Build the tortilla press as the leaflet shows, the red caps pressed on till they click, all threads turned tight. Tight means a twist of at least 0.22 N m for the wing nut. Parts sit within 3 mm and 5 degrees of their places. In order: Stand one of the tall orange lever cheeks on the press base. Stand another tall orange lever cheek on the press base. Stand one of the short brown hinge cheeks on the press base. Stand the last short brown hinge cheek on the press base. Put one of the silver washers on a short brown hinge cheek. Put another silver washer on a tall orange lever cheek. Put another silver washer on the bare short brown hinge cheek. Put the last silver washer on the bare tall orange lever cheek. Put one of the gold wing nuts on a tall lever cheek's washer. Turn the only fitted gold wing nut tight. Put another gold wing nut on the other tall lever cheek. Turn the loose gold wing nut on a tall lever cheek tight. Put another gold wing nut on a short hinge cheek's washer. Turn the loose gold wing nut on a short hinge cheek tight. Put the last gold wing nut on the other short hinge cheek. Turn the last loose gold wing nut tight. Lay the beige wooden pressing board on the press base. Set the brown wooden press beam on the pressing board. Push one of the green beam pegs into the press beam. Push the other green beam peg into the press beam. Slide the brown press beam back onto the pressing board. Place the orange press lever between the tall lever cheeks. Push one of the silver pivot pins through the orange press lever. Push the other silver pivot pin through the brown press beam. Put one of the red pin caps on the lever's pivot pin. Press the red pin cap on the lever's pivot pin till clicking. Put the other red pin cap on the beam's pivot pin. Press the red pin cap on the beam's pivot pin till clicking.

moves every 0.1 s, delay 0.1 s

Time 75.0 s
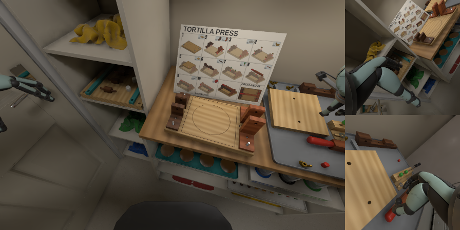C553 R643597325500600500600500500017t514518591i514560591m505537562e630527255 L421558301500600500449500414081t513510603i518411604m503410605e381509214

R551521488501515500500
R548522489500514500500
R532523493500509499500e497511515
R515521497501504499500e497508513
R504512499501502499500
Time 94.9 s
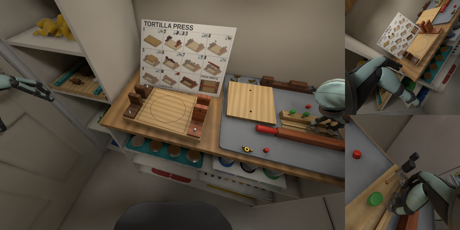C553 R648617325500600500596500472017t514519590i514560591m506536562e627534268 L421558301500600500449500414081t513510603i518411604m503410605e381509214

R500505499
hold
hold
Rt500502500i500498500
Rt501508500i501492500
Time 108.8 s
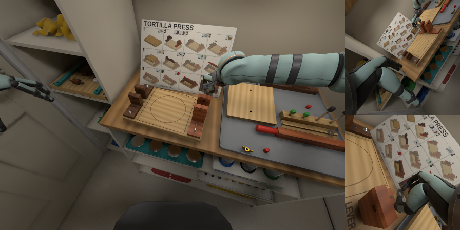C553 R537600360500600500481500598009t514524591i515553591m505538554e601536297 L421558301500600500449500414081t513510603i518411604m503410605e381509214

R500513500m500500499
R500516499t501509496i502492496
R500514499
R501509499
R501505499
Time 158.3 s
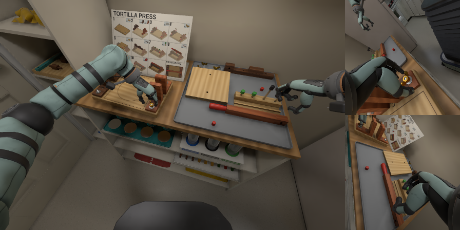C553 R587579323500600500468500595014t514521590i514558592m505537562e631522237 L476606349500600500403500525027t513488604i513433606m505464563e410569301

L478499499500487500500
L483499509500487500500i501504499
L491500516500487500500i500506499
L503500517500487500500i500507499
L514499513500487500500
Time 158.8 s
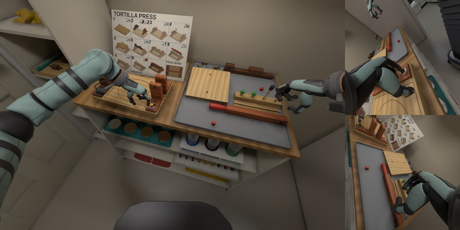C553 R587579323500600500468500595014t514521590i514558592m505537562e631523238 L468606351500600500400500501027t513488604i514432605m505464563e402570296

L519499503500487500500i499501500
L521499492500487499500i498498501
L515499482501487500500i498495501
L507499476501487500500i499493501
L496499476500487500500i500494501
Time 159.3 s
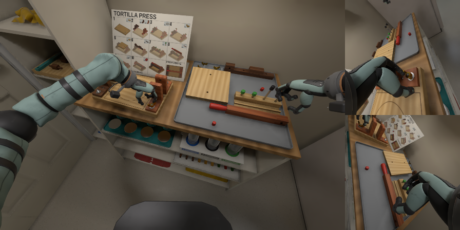C553 R587579323500600500468500595014t514521590i514558592m505537562e631522237 L477606351500600500403500475024t513488604i512438605m506464563e402570296

L486499480499487500500
L481499490500488499500
L480499501500488500500i502504500
L486499511500487500500i502506500
L494500518500487500500i500507499
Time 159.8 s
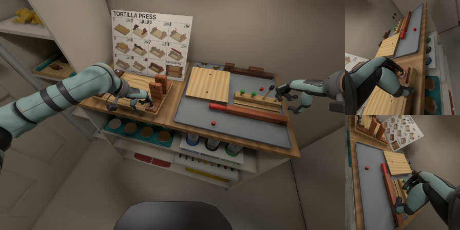C553 R587579323500600500468500595014t514521590i514558592m505537562e631522238 L471606344500600500412500452030t513488604i513427606m506464563e392569289

L504500518500487500500i499506499
L514500514500486500500i498503499
L521499503500487501500i498498500
L522499492500487501500i498495501
L516498482501487500500i499494501
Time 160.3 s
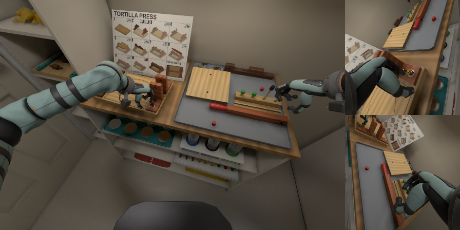C553 R587579323500600500468500595014t514521590i514558592m505537562e632523238 L475607350500600500427500432024t513488604i513439604m506464563e398569293

L508498475500487500500i500495501
L497499477500487500500i501498500
L487499482500488500500
L482499493500488500500i501504500
L482499504500487500500i501507500
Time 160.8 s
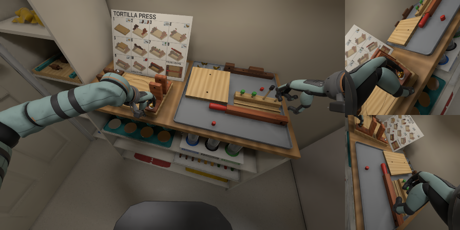C553 R587579323500600500468500595014t514521590i514558592m505537562e631522237 L477607341500600500446501416030t513488604i512427605m506464563e395569291

L488499514500487500500i500507500
L496500520500487500500i498505499
L508500518500487500500i498500500
L518499512500487501500i498497500
L523499502500487501500i499495500
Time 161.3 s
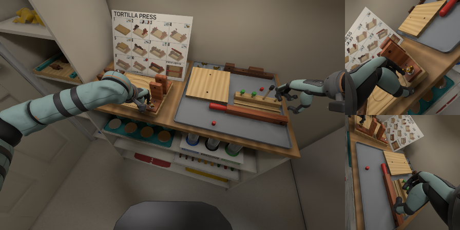C553 R587579323500600500468500595014t514521590i514558592m505537562e632523238 L474607348501600500468501405024t513488604i513439605m506464563e399569294

L523499491500487500500i500494500
L516498482500487500500
L507498476500487500500i501498501
L496498479500488500500
L486499485500488500500i501504500
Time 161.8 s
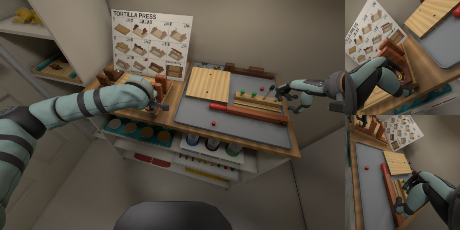C553 R587579323500600500468500595014t514521590i514558592m505537562e631522237 L483607343500600500494500400029t513488604i512428605m506464563e409570300

L482499496500487500500i501507500e495501496
L482499507499487500500i499507500
L488500516499487500500i498505500
L498500520500487500500i498500500
L510500519500487500500i498496500
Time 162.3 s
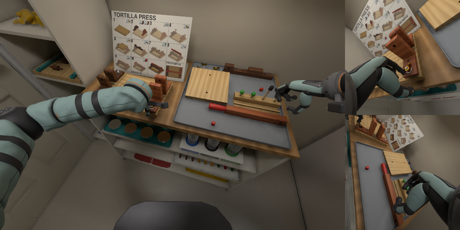C553 R587579323500600500468500595014t514521590i514558592m505537562e631523238 L476607344500600500518500402024t513488604i514438605m506464563e408570300

L520500513500487500500i499494500
L524499502500487500500i499494500
L522498490500487500500i500496500
L514498482501487500500
L504498478501488500500i502501500
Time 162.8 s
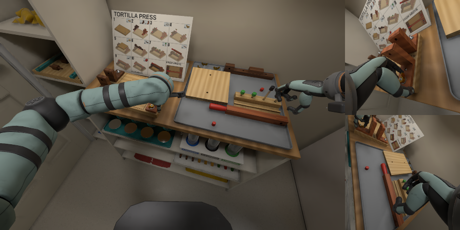C553 R587580323500600500468500595014t514521590i514558592m505537562e631523237 L485608348500600500543500410028t513488604i511431605m506464563e423568306

L493498481500488500500i502504500e501480506
L486498487500488500500i501506500e497465507
L492498489499493500500i499507500e502458507
L496498490499497500500e506458505
L488498496i498502500e496471500
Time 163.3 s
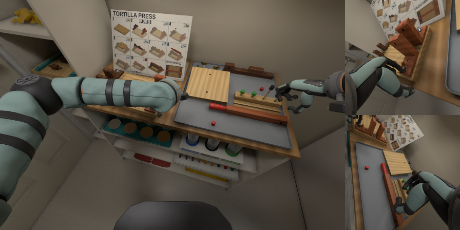C553 R587579322500600500468500595014t514521590i514558592m505537562e631522237 L484608339500600501560501420027t513488604i514433605m506464563e425553309

L479498505i499499500e485489496
L480499515
L487499522
L499499523
L508499520t500497500i500503500
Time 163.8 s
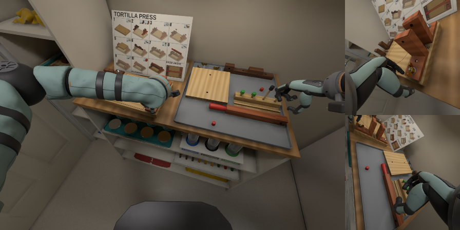C553 R587579323500600500468500595014t514521590i514558592m505537562e631523238 L477608345500600500561500421027t513488604i512434605m506464563e420547309

L508501510i501504500
L503503502t500492499i501508499m500500498
L499502499t500499500i500501500m500499500
hold
Lm500500501
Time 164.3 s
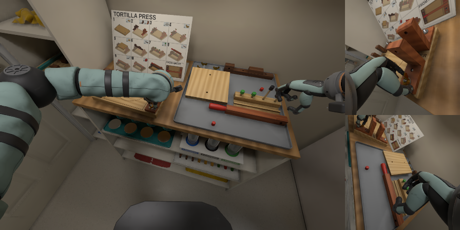C553 R587579323500600500468500595014t514521590i514558592m505537562e631523238 L479609351500600500561500421019t513483604i513439605m506464562e424549310

L499499499t500499500i500503500
Lt500492500i500505500
Lt500490500i500505500
Lt500496500i500505500
Lt500497500i500505500
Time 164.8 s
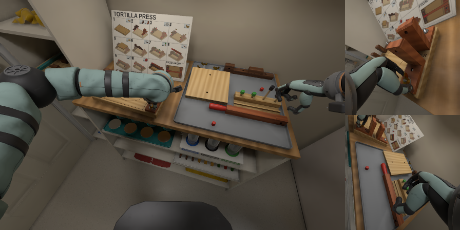C553 R587579323500600500468500595014t514521590i514558592m505537562e631523238 L479609351500600500561500421014t513479604i513441605m506464562e424549309

Lt500499500i500502500
Lt500495499i500505499m500500499
Lt500498500i500502500m499500500
Lt500498499i500504499
Lt500495499i501506498m500500498
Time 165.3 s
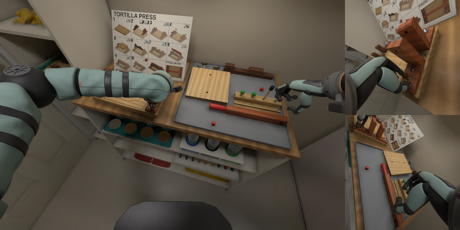C553 R587579323500600500468500595014t514521590i514558592m505537562e631523238 L479609351500600500561500421007t513475604i513447605m505464562e424549309

Lt501492498i502509497m500500497
hold
Lt500492498i501508498m500500497
hold
Lm500500497
L499498499500502500500t500493498i501507498
L499499499500512500500t500495499i501505499m500500497
L499499499500523500500t500497499i501503499
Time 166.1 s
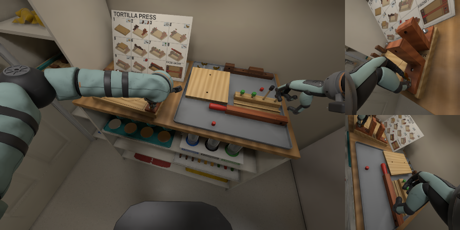C553 R587579323500600500468500595014t514521590i514558592m505537562e631523238 L479609351500600500558500418004t513473604i513450605m505463556e423549309

L499499499500528500500t499498499i500502499m500499498
L499499499500529499500t498499500m500500501
L500498499500529499500t497499500i500502500m500500502
L500498500500528500500t499495499i501506499
L500499499500528500500t499493498i501507498m500499500
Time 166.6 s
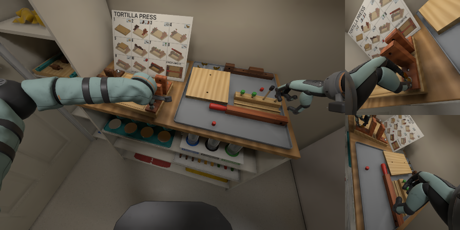C553 R587579323500600500468500595014t514521590i514558592m505537562e632523238 L479609351500600500508500400007t514475604i513448605m505463556e411554305

L500499499500529500500m500499499
L500499499500529500500t498495499i501505499m500500499
L500499499500529499500t497496499i500504499
L500499499500529499500t496497499i500503499m500501501
L500499500500529500500t496498499m500500502
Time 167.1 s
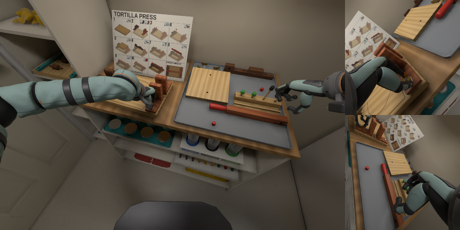C553 R587579323500600500468500595014t514521590i514558592m505537562e632523238 L479609351500600500455500411006t517474604i513448605m505463555e402555299

L500499500500529500500t495498500i500503500m500500503
L500499500500529500500
L500499500500529500500t494495499i501506499
L499499500500529500500t493496499i501505498
L500499500501530500500
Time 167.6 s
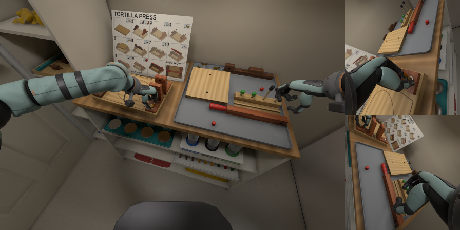C553 R587579323500600500468500595014t514521590i514558592m505537562e631523238 L479609352500600499415500447006t522474604i513448606m505463558e399555298

L500499500501530500500i501504499
L500499500500530500500t490497500
L500499500500528500500t488498500i500503500m500500501
L500499500500518500500
Lt486500500i500499499m500500502
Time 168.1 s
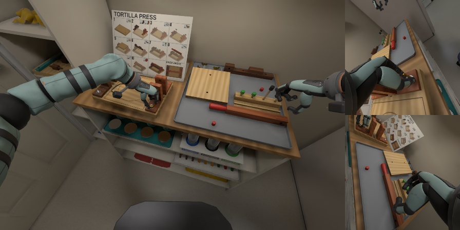C553 R587579323500600500468500595014t514521590i514558592m505537562e631523238 L479609352501600500400501494004t528473604i513449606m505463559e405560301

L499500499500503501500i500499499
hold
L500498499500500500500
hold
hold
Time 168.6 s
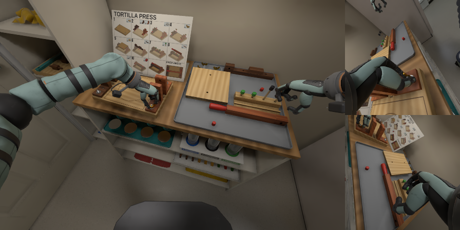C553 R587579323500600500468500595014t514521590i514558592m505537562e631523238 L479609352501600499400501494004t529473603i513449605m505463560e406560301

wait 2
Rt500499501i500501502 Lt485497500i501502500
Rt500495507i498507508 Lm500500498
Rt500484513i498518513
Rt501476512i499524510 Lm500500498
Rt499474506i501520504
Ri501513499
hold
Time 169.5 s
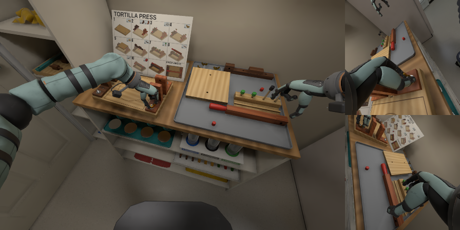C553 R587579323500600500468500595050t514498605i512583605m505537562e631523238 L479609352501600499400501494004t529472603i513449605m505463558e405560301

hold
hold
Lm500500499
L500499499500500500500t486499501i500501500
L500499497500483501500t487501501i500499500m500500501
L500499496501464502500t485503501i500496500m500500502
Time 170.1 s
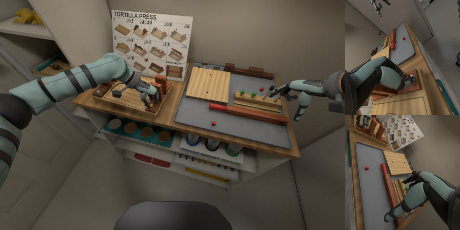C553 R587579323500600500468500595061t513489603i513589604m505537562e631523238 L479609352502600499400502493004t529473603i513450605m505463558e405560301

L500500496500456502500t489505500i500494500m500499503
L501498496500457500500t492504500i500494501m500500502
L500486497500472499500t493504500i499495501m500500502
L496475497500489499500t496502500
L480473491500494500500t499500500i500499500
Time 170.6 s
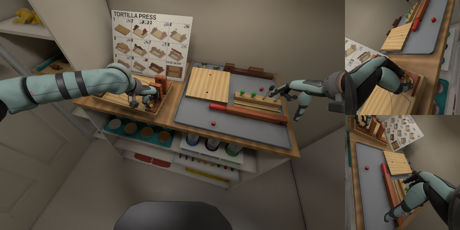C553 R587579323500600500468500595061t513489603i513589604m505537562e631523238 L479607351500600500427500431013t514478604i513443606m506463561e399551298

L462475483500493500500m500501501
L452478479500491500500i500501500
L448480478500491500500
L448480478499491500500
L449480478499490500500
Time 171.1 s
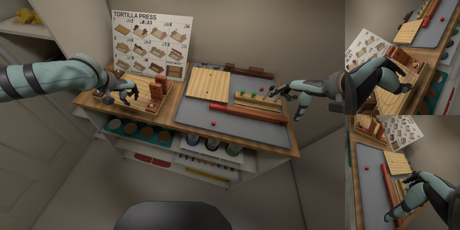C553 R587579323500600500468500595061t513489603i513589604m505537562e631523238 L460594343500600501438501421013t512478604i513443606m506464562e384541284

L449480478499490501500
L449481478499490501500
L450481478499491500500
L451481479499491500500
L460484483499492501500
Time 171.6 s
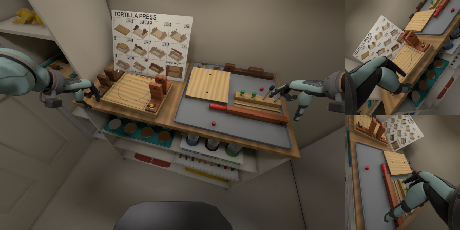C553 R587579323500600500468500595061t513489603i513589604m505537562e631523238 L432584331500600500454500411012t512478604i513443606m506464562e372529256

L471488488500495500500
L484494493500497500500
hold
hold
L500498500
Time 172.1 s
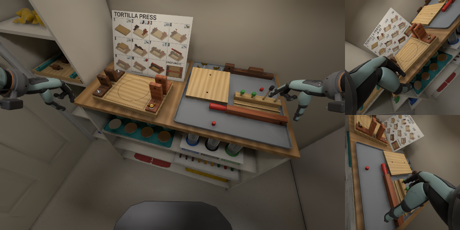C553 R587579323500600500468500595061t513489603i513589604m505537562e632523238 L419579326500600500463500407012t512478604i513443606m506464562e371523243

hold
B505501506
B518504519
B533508534
B544511545
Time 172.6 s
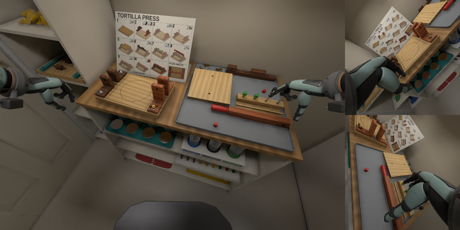C552 R587579324500600501468499595061t513489603i513589604m505537562e631523241 L418578327500600501463501407012t512478604i513443606m506464562e370524246

B550513552
B551513554
B547512550
B538509540
B524505525
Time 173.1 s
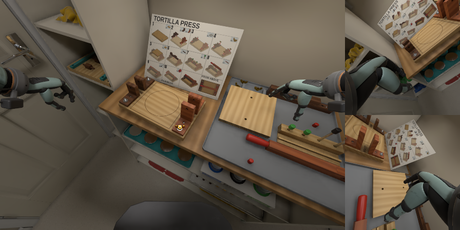C553 R587580322500600500468500595061t513489603i513589604m505537562e632523236 L419580326500600499463499407012t512478604i513443606m506464562e371523241

B509502510
hold
hold
hold
hold
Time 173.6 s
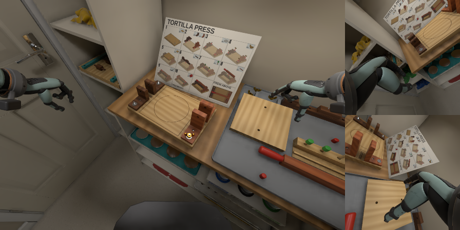C553 R587579323500600501468499595061t513489603i513589604m505537562e631522238 L419579326500600501463501407012t512478604i513443606m506464562e371523243

hold
hold
hold
hold
hold
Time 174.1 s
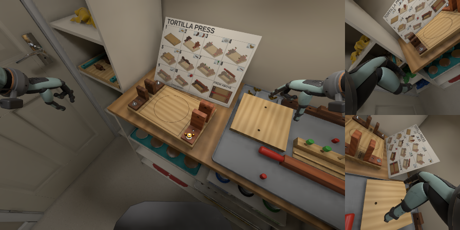C553 R587579323500600500468500595061t513489603i513589604m505537562e632523238 L419579326500600500463500407012t512478604i513443606m506464562e371523243

R501500501t500502501i500498501
R507504509500501500500t500511502i500488502
R514509518500503500500t500516501i500483501
R521514527500504500500t500511501i500486501
R526518534500505500500t500508500i500490500
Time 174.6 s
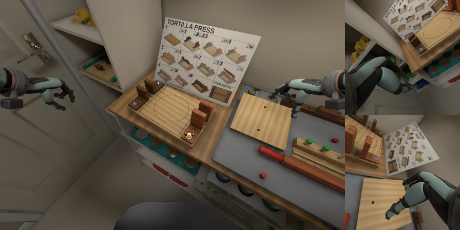C553 R590582327500600500470500595048t513497605i513578606m505537562e632526241 L419579326500600500463500407012t512478604i513443606m506464562e371523243

R529520537501506499500i500488500
R530521538501506499500t500502498i500489500
R530521538501506500500t500506499i500490500
R529520538501506499500t500509500
R529520538501506499500t500510500
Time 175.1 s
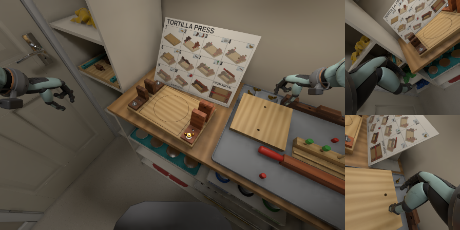C553 R606593348499600500479500598029t513507605i513561606m505537562e632540255 L419579326500600500463500407012t512478604i513443606m506464562e371523243

R530521538501506499500t500511500
R529521538501506499500t500502499i500496499
R526521535501506499500t500505499i501492498m500500499
R517521522i499500500m500500501
R508519509t500505500i500498500m499500500
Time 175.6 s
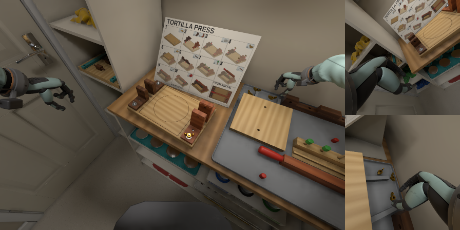C553 R622606369499600499490501600015t513518604i513555605m505537562e624554273 L419579326500600500463500407012t512478604i513443606m506464562e371523243

R503510502501501499500t499500501i499504501m500500501
Rt499500500
hold
Ri500501500
hold
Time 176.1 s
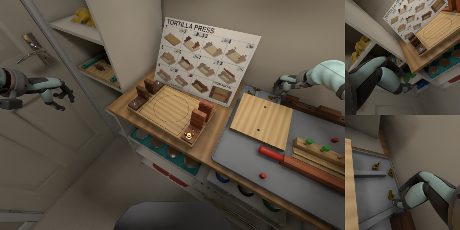C553 R624612371500600500492500600013t512521604i513557605m505537563e622558276 L419579326500600500463500407012t512478604i513443606m506464562e371523243

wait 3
R500498499
hold
hold
R499507499
R500515499
R500515499
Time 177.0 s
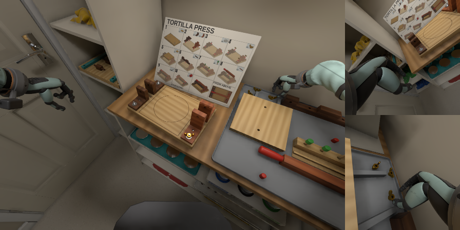C553 R624613372500600500492500600014t512521604i513557605m505537563e622559276 L419579326500600500463500407012t512478604i513443606m506464562e371523243

R500512499
R500506498
hold
hold
R499498499t500502500i500497500
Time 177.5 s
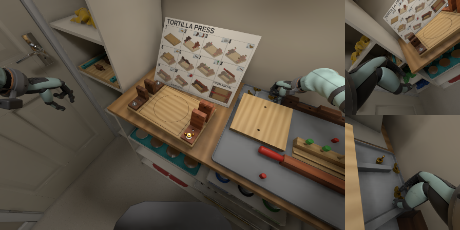C553 R624619371500600500492500600014t512521604i513557605m505537563e621562277 L419579326500600500463500407012t512478604i513443606m506464562e371523243

Rt500507500i500495500
Rt500510500i500495500
Rt500503500i500494500
Rt500503500i500495500
Ri501496498
